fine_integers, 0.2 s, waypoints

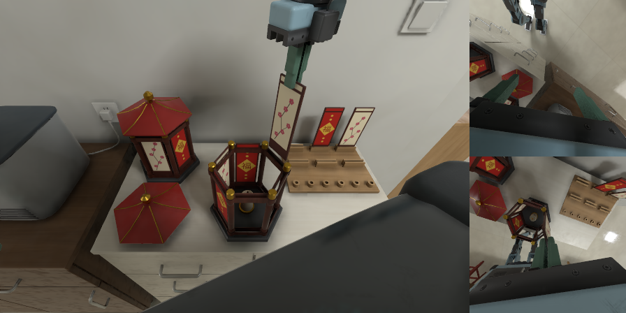R 408 -275 404, 1 0 -100, 17 -99 0, 4. L 269 227 372, 0 0 -100, 0 100 0, 110. Base. Head -23 46. Camera 106 -31 580, 64 -27 -72, -39 -92 0
40756,-27482,40390,31262,2667,143,371,26938,22664,37179,22,-31401,-38,11000,0,0,0,-3962,7980

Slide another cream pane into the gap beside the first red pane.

40575,-26967,39812,31349,2028,-21,0,26990,22532,37164,25,-31458,-94,11000,-46,-22,-1,-3779,7965
